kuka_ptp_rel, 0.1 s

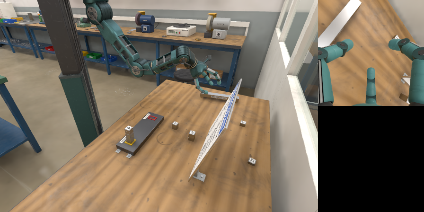R joints 36 33 87 40 -87 70, 621 -295 131, 59 -39 -71, -42 -90 15, 74, tips 0 -45 153, 39 23 152, -39 22 153. Torso joints 699. Base. Camera 168 -1039 540, 18 82 -55, 98 -22 -1

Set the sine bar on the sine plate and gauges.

PTP_REL {A1 0.02, A2 -0.02, A3 0.05, A4 0.02, A5 -0.03, A6 0.01}
GRIP(74.4)
SET_base({forward 7.6, left 0.0, turn_left 0.35})
